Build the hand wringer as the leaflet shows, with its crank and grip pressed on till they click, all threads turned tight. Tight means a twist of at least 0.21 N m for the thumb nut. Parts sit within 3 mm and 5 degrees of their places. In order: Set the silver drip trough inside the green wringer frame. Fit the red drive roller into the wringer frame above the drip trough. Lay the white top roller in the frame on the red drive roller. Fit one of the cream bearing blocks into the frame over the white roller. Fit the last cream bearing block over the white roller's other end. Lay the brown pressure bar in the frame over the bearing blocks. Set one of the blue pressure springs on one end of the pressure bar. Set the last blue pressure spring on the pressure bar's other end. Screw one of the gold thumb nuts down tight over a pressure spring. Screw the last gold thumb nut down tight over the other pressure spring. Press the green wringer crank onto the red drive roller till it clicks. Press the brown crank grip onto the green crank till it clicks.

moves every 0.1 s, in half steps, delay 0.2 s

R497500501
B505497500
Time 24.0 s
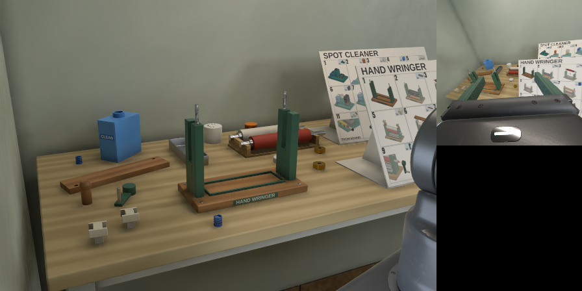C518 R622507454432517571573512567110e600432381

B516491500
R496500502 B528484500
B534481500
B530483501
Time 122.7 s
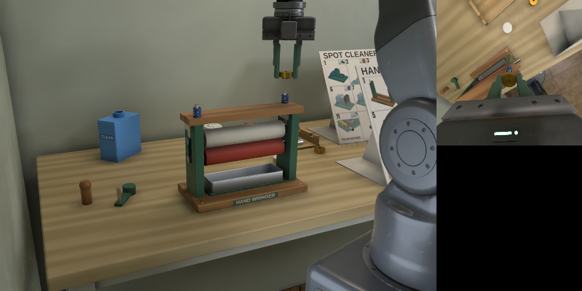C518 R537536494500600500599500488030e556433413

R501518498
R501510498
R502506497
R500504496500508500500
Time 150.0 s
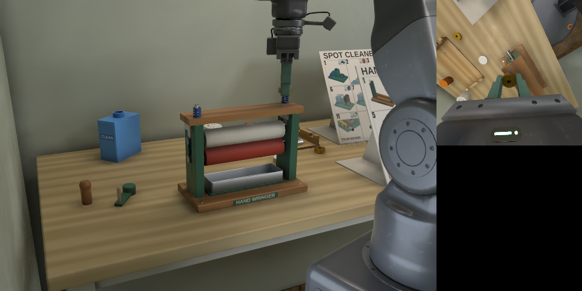C518 R537543494500600500476500403029e554435417

R501498498500614500500
R501498498500614500500
R501498498500616500500
R501498498500616500500
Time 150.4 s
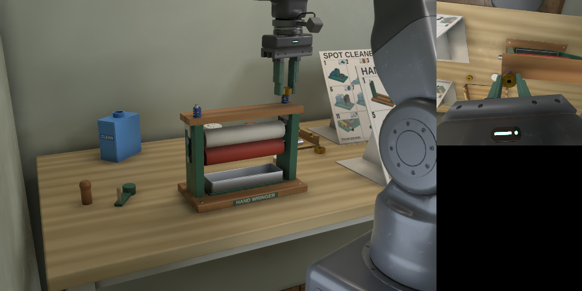C518 R537543494500600500411500455029e554435417

R501498498500614500500
R501498498500614500500
R501498498502616501500
R501498498502616501500
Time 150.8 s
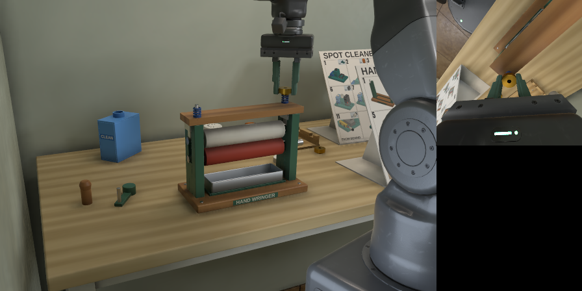C518 R537543494500600500407500538029e554435417

R501498498500614500500
R501498498500614500500
R501498498500614500500
R501498498500614500500
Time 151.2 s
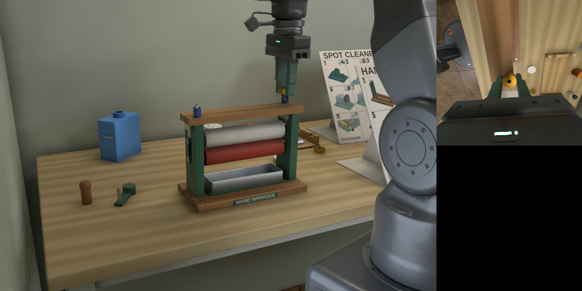C518 R537543494500600500458500591029e554435418

R501498498500616500500
R501498498501616498500
R501498498501608498500
R501498498500570500500
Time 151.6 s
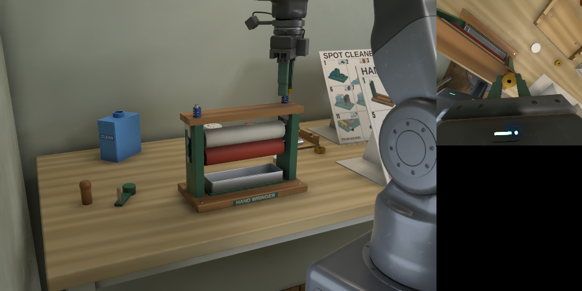C518 R537543494500600500550500586029e554435418

R501498498502530501500
hold
hold
R501498498500504500510
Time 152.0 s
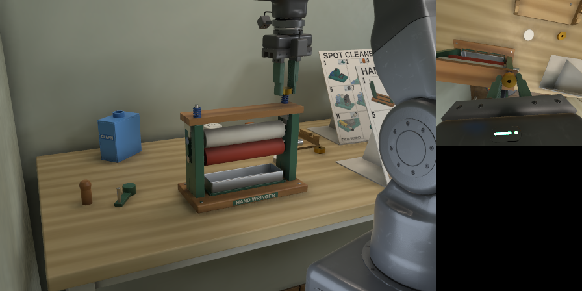C518 R537543494500600500580500560031e554435417

hold
hold
hold
hold
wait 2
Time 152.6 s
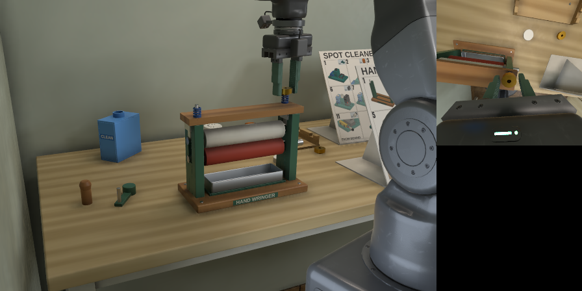C518 R537543494500600500581500559041e554435417

hold
R503470502500498500500
R510440510500496500513
R523426527500492500500
R535432548500486500500
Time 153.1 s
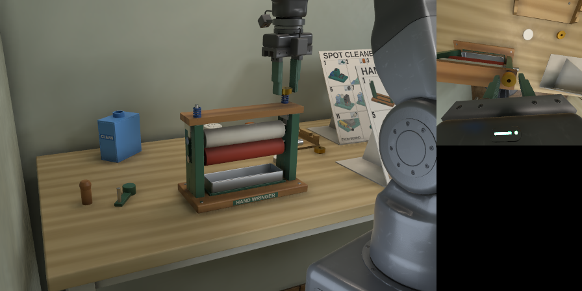C518 R537541494500600500581500559041e555435417

R547468566500480500500
R556512576500476500500
R554550575500474500500
R547570566501476498500
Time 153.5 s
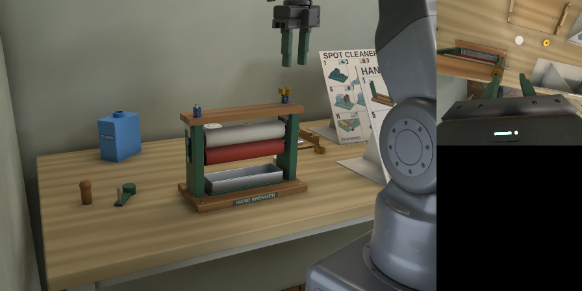C518 R544528504500600500574500567054e557435419

R543582557501480498500
R541586553501482498500
R539588552500480500500
R537588551502480501500
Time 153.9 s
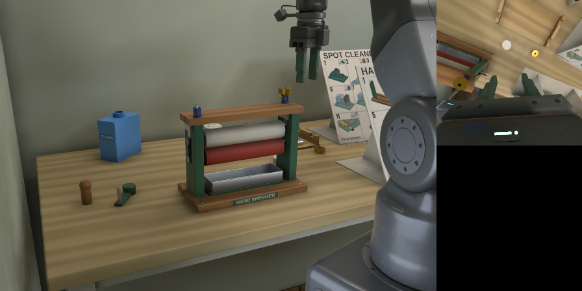C518 R555542519500600500562500579054e558443436

R537588551502482501500
R537586551503482499500
R537586551501482498500
R535584548500482500500
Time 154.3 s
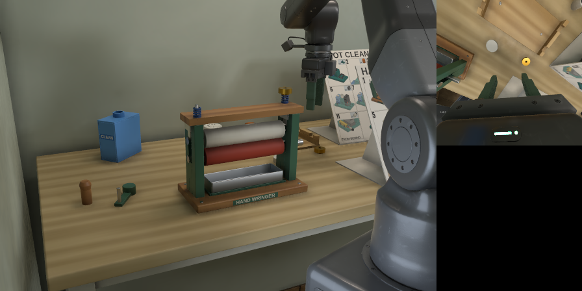C518 R564562531500600499550501587054e559455453

R529574538502486501500
R520560525503490499500
R510540510
R503522502
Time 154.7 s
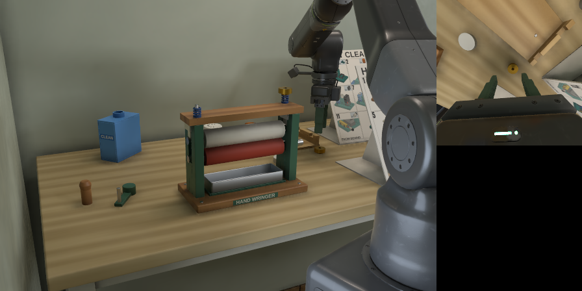C518 R571581542500600499538501592054e562469466

R501508498
hold
R499498497
hold
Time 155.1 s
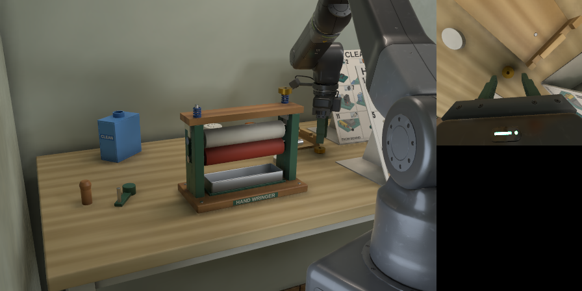C518 R573587544500600500536500593054e563473470

hold
hold
R499496497
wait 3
R498516496
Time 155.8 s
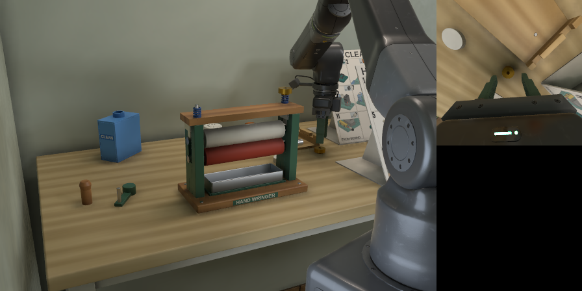C518 R572587544500600500536500593054e562473469

R496536495
R498542496
R499534495500500500460
R500520496500500500460
R499508497500500500460
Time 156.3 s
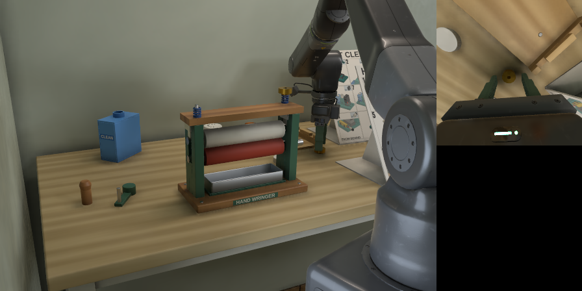C518 R572593543500600500536500593054e562476472

hold
R499498497502500501460
R499498497502500501469
hold
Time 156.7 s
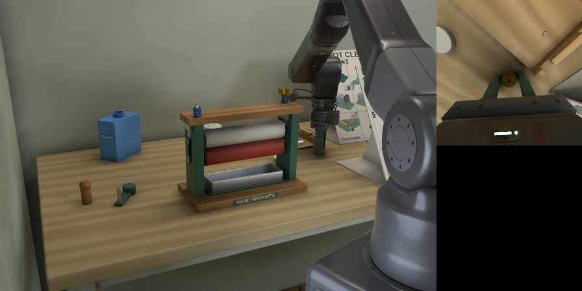C518 R572596543500600500536500593031e562478473

hold
hold
R497472494500490500500
R491446488500478500500
R477436475500452500500
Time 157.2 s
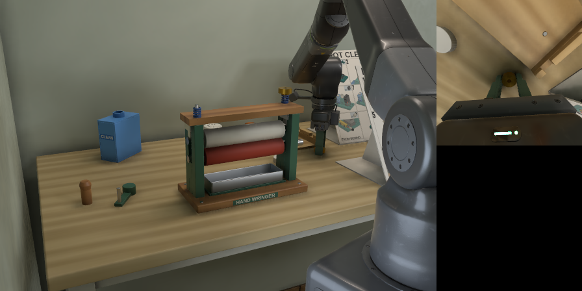C518 R572596543500600500535500593031e562477473

R464442463500426500500
R456444456500410500500
R454444452500404500500
R454446452498402499500
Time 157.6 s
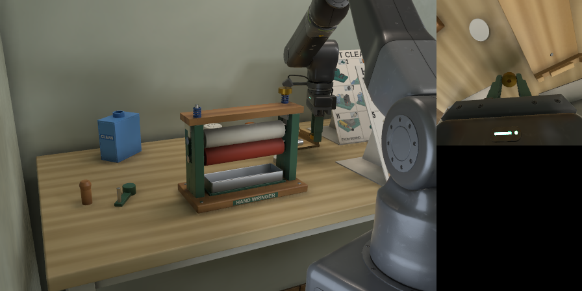C518 R566583537500600500493500600031e560468466

R454446452498402499500
R452444451500400500500
R452444451500400500500
R454444452500400500500
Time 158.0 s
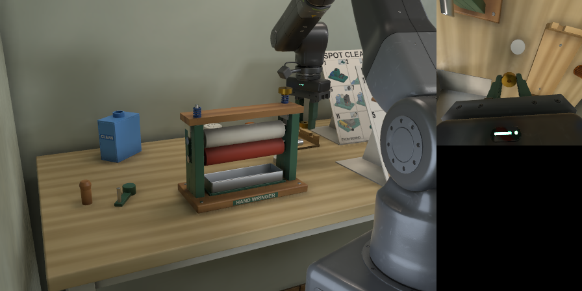C518 R556572528500600500428500569031e555458455

R454446452498400499500
R454444452498402499500
R454444452500402500500
R454446452499400502500
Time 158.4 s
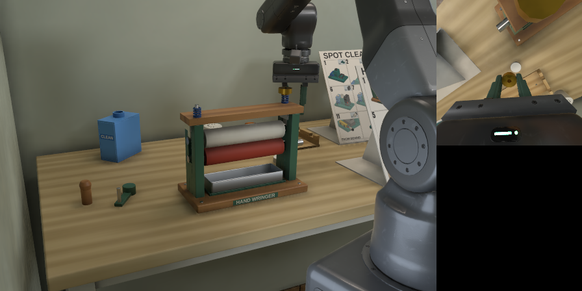C518 R545560518501600500400501501031e552449443

R454446452500400500500
R452450451500400500500
R451454449498400499500
R449460448498402499500
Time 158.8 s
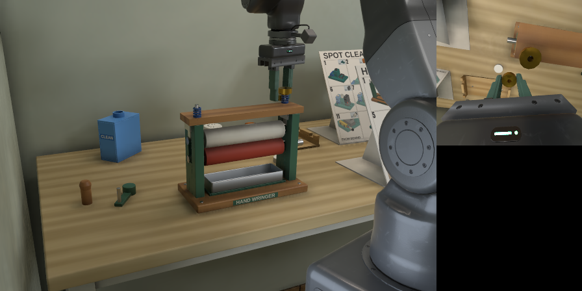C518 R537550509500600500420500440031e550442431

R446466446500402500500
R442474444500400500500
R442480441500400500500
R442482441499402502500
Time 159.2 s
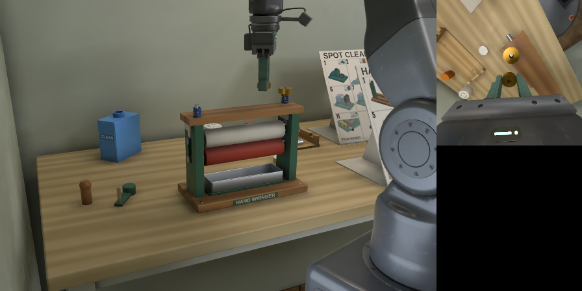C518 R525541498500600500482500402031e549437421

R443482442499402502500
R444482440500400500500
R442482441500400500500
R440482440500400500500
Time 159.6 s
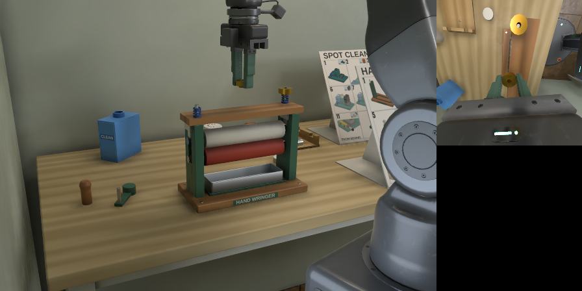C518 R511537484500600500561500421031e547435412

R442484441498402499500
R445484443498404499500
R448484447499408502500
R455486453499422502500
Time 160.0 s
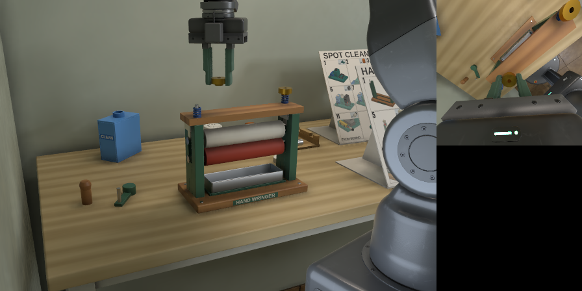C518 R498534472501600500599499484031e546433405

R465492464499442502500
R480500479500464500500
R492504491500482500500
R499504497
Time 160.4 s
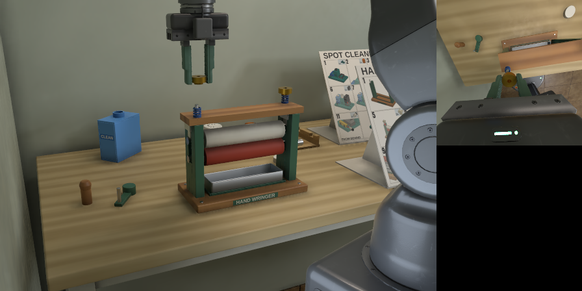C518 R488532463500600500593500536031e545433401

hold
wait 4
R503500499
hold
hold
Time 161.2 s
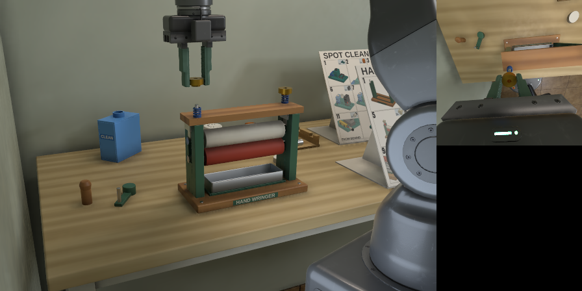C518 R488532462500600500592500540031e544433401

R503498499
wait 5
R503520499
R503538499
R501540498
R501528498
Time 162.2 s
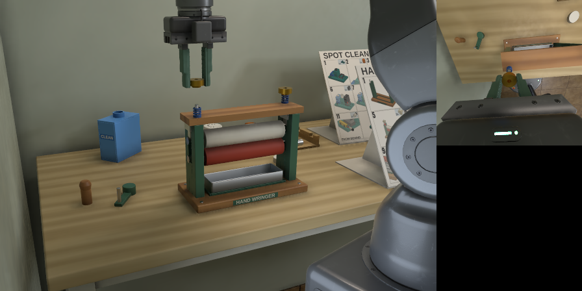C518 R488534462500600500592500540031e543433402

R503518499
R503510499
R501504498
R503502499500508500500
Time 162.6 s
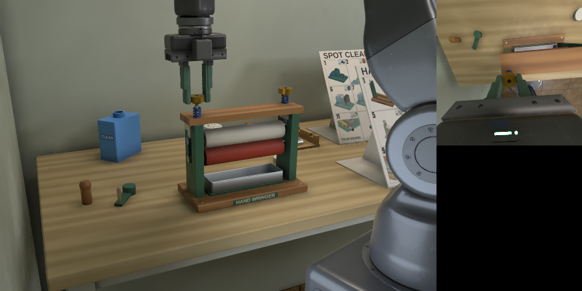C518 R488541462500600500592499540031e541434403

R503502499500548500500
R503502499500590500500
R503502499500610500500
R503502499500614500500
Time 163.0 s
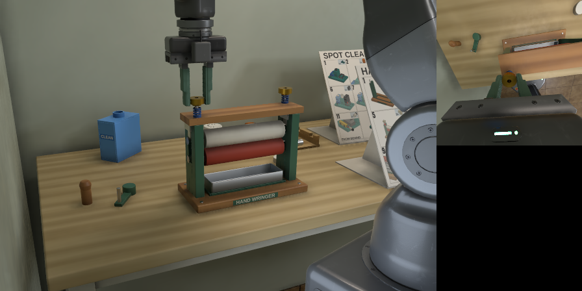C518 R488542462500600500597500526031e540434404

R503502499500616500500
R503502499500616500500
R503502499500616500500
R503502499500614500500
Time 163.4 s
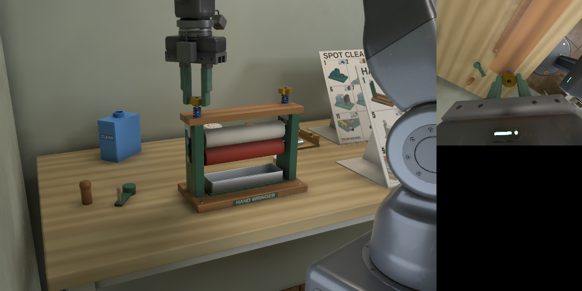C518 R488542462500600500584500446031e540434404

R503502499500614500500
R503502499500616500500
R503502499500616500500
R503502499500616500500
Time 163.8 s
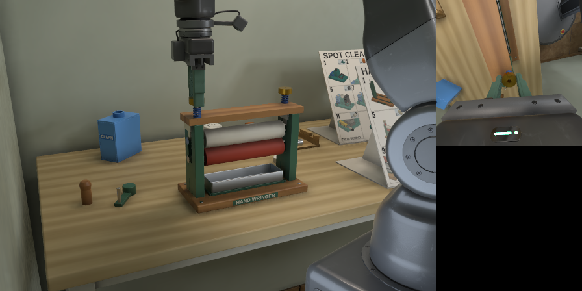C518 R488542462500600500515500401031e540434404

R503502499500616500500
R503502499500616500500
R503502499500614500500
R503502499500614500500
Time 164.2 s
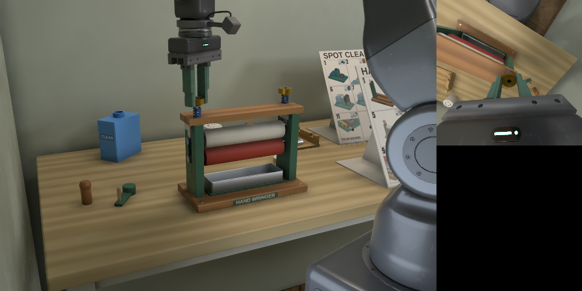C518 R488542462500600500435500424031e540434404

R503502499500616500500
R503502499500616500500
R503502499500616500500
R503502499500616500500
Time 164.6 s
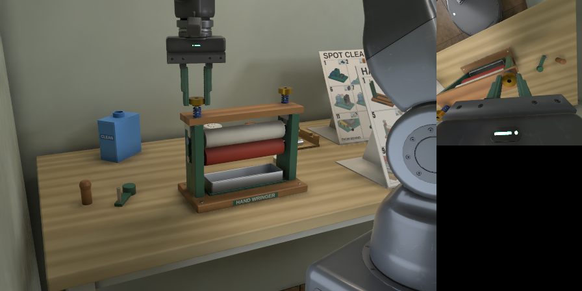C518 R488542462500600500401500488031e540434404

R503502499500616500500
R503502499500616500500
R503502499500614500500
R503502499500614500500
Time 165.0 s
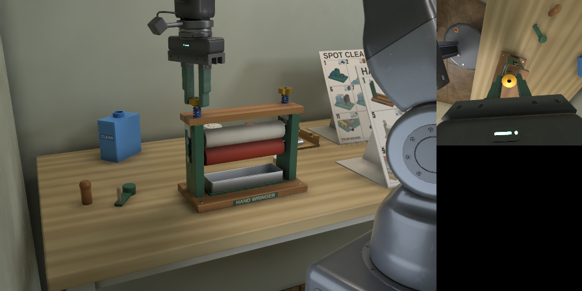C518 R488542462500600500434500575031e540434404

R503502499500616500500
R503502499500608500500
R503502499500568500500
R503502499500526500500
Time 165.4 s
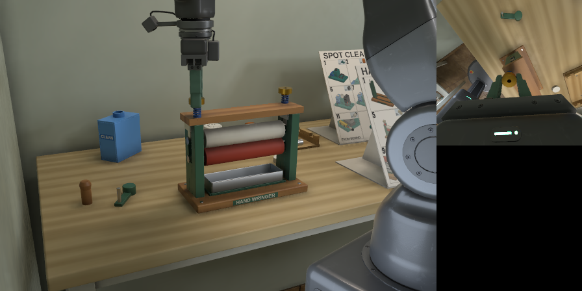C518 R488542462500600500502500600031e540434404

hold
hold
R503502499500500500510
hold
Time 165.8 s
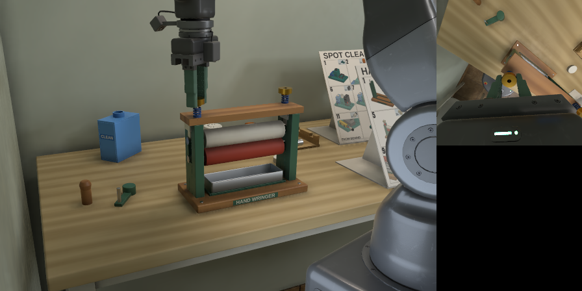C518 R488542462500600500542500591031e540434404

hold
hold
R501498498500492500500
R501496498500452500500
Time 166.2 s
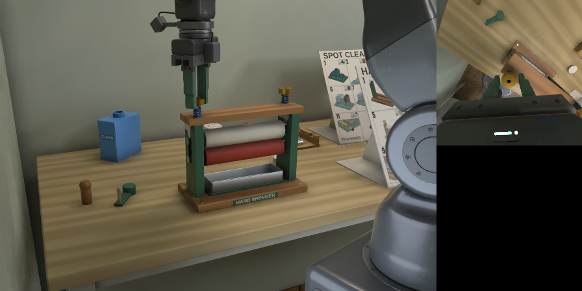C518 R488543462500600500542500591041e540434404

R501496498500410500500
R500498500500390500500
R502498501500386500500
R503498499500386500500
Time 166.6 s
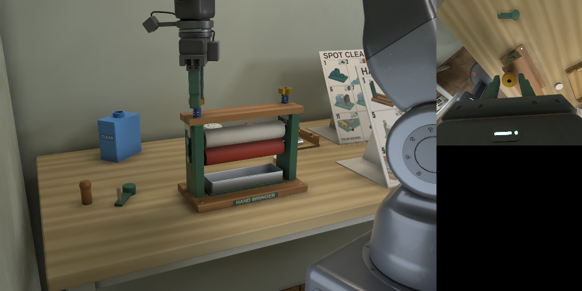C518 R488542462500600500509500600041e540434404

R503498499500386500500
R501500498500386500500
R501500498500386500500
R501500498500386500500
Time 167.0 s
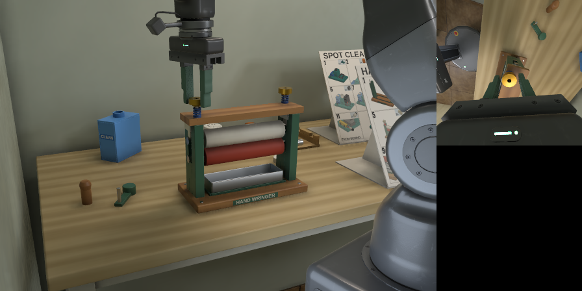C518 R488542462500600500423500564041e540434404

R503498499500386500500
R503498499500386500500
R503498499500386500500
R501500498500384500500
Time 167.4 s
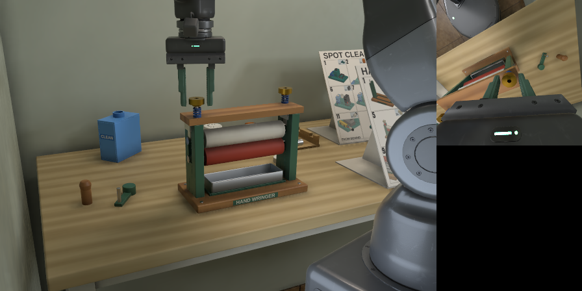C518 R488542462500600500401500484041e540434404

R501500498498384499500
R501500498498386499500
R503498499500386500500
R503498499502386501500
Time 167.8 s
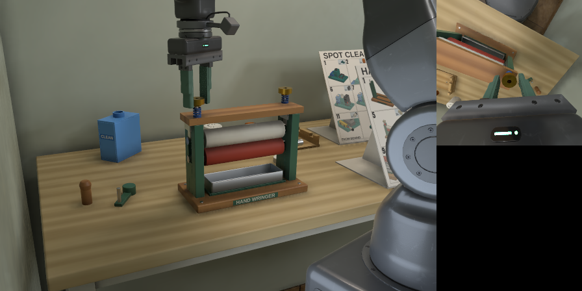C518 R488542462500600500448500415041e540434404

R501498498500386500500
R501498498500386500500
R500500500500386500500
R503500499500386500500
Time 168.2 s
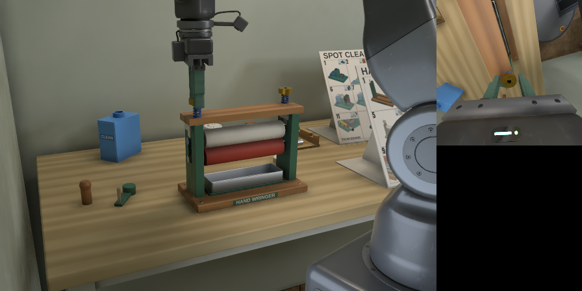C518 R488542462500600500530500405041e540434404

R503498499500386500500
R503498499500386500500
R501498498500392500460
R501500498500432500500
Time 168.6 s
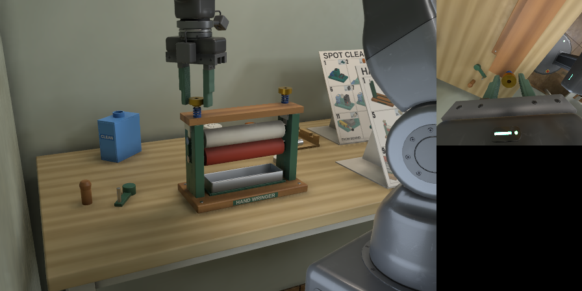C518 R488542462500600500592500460041e540434404

hold
hold
hold
hold
